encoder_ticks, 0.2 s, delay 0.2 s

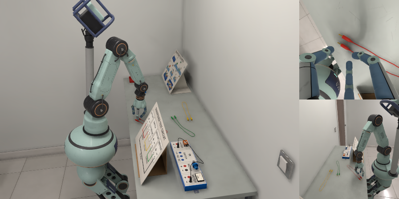R joints -30 15 136 9 26 73, 239 190 55, -12 9 -99, 62 -77 -14, 40, tips 0 -51 146, 15 8 147, -14 9 146. Torso joints 279. Base. Camera 150 -1453 1054, 9 88 -47, 99 -13 -4
1704,2218,3600,2152,2340,2876,40,0,-51,146,15,8,147,-14,9,146,279,0,0,2048

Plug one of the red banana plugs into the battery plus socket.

1633,2216,3628,1898,2284,3194,40,0,-51,146,15,8,146,-14,9,146,279,0,0,2048
